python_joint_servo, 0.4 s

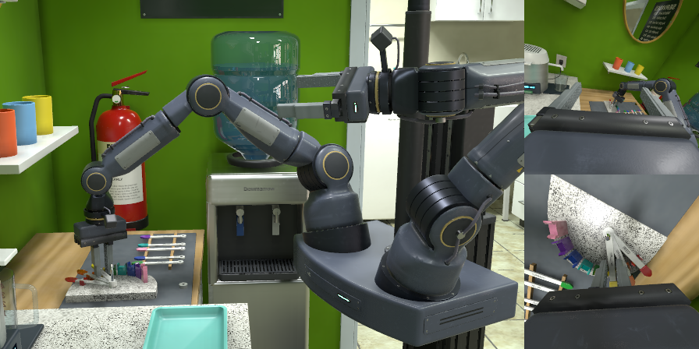R joints 4 53 -21 69 -3 54 67, 579 -352 52, 1 0 -100, 99 16 1, 16. L joints -13 -31 -13 124 60 43 107, 356 160 500, 69 -72 -7, -67 -68 29, 110. Torso joints 502. Base. Camera 835 985 600, -44 -87 -24, -89 45 0
right.servo_j([0.073, 0.926, -0.360, 1.196, -0.058, 0.946, 1.162])
right.gripper.move(0.016)
left.servo_j([-0.232, -0.548, -0.233, 2.170, 1.048, 0.744, 1.872])
left.gripper.move(0.110)
torso.move(0.502)
base.move(0.000, 0.000, 0.000)

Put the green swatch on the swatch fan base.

right.servo_j([0.061, 0.901, -0.363, 1.197, -0.062, 0.973, 1.160])
